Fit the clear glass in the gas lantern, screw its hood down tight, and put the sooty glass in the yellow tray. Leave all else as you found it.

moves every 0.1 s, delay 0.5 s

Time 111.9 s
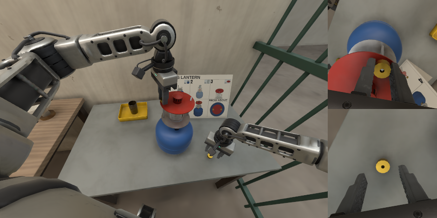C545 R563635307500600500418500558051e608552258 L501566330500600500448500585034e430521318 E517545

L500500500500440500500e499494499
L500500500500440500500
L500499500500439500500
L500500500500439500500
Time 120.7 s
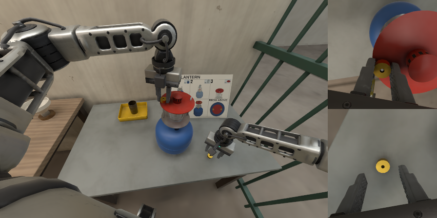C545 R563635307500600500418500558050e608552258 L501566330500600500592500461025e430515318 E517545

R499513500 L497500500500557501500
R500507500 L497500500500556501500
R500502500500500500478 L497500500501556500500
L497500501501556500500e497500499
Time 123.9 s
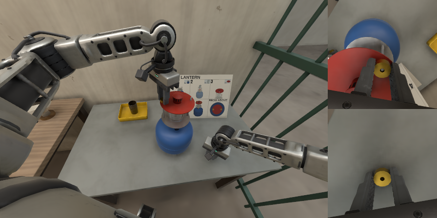C545 R563646307500600500418500558025e605557259 L501566330501600500444501583024e430521318 E517545

L500498501
L500490500
L500479500
L498472502501498499500
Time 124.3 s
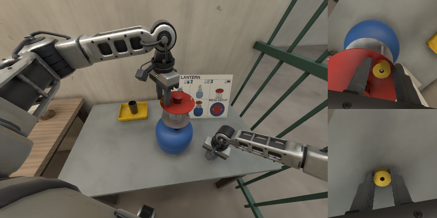C545 R564646307500600500418500558025e605557259 L501566330500600500444500583036e430521318 E517545

R500498500 L495470505502493499504
R500488500 L494479507504480498500
R500476501 L494489508506467496503
R500463501499497500500 L492495509507461494500e486495495
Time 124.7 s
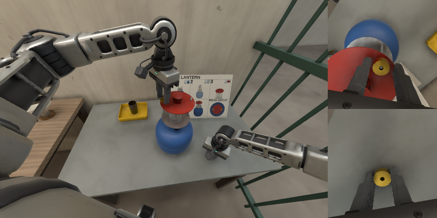C545 R564646307500600500418500558025e605557259 L501563330500600500445500583036e430521318 E517545

R500453500499493500500 L491497510507460492503e484495494
R500444500500488500500 L491498511506460491500e484498494
R500438500500485500500 L490498512506460490503e485500494
R500436500499483500500 L490498512505460489500e483500493
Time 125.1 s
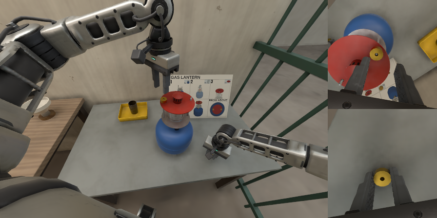C545 R564641307500600501418500558025e606555258 L498553332503600506424498565043e428515317 E517545

R500436500499483500500 L490499511505460487503e484502493
R500436500499483500500 L490499511504460486500
R499435501499483500500 L490498511503461485500
R498435502499482500500 L490498512503462484500
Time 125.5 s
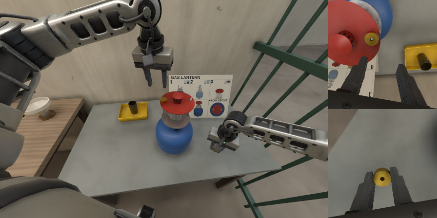C545 R564618307500600501410500544025e612543258 L495552337508598519401506511049e421514315 E517545

R495437504500481500500 L490498512503462483505
R488439508500479500500 L490498511502463481500
R482442513500478500500 L490498511502463480503
R471450521500478500500 L489498512502464479500
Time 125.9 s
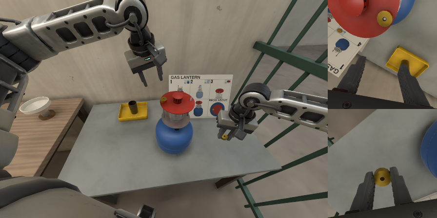C545 R564594307500600500403500523025e615533257 L491551342512595529411524461052e416515312 E517545

R462460528500480499500e462477533 L489498512501465478500
R454475533500482499500e454482535 L490498512500465476500
R451487536500483500500e449488533 L490498511500466475500
R454496534500483500500 L490498511500467475500
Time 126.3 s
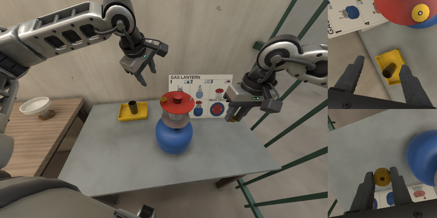C545 R559564311500600500401500490025e611519262 L486550347518589543461546420060e408518308 E517545

R461502529501484500500 L490497511499468474500
R475511519501487500500 L490497511499468472500
R488517510501490501500 L490498510498470471500
R497513504501494501500 L491497510498473473500e489503488
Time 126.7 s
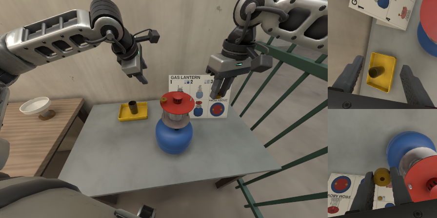C545 R541552324500600499408500462025e592511276 L482549352522581554522549416060e402522304 E517545

R500505501 L492497509498476476500
L494498507499482481500
L496500504499489487500
L498499502499495493500
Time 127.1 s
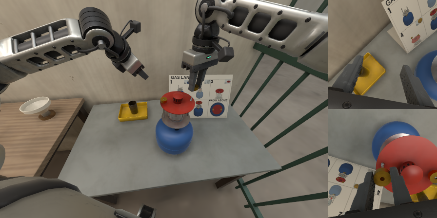C545 R529554332501600499416500445025e580511282 L478548356526574562569532434060e398524301 E517545

L499499501500498498500
hold
hold
R501506500
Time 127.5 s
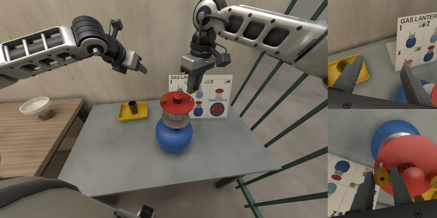C545 R529556333500600500418500442025e579513283 L475547360528567569592502461060e393526296 E517545

R501512500
R501514501
R500511501
R500509500
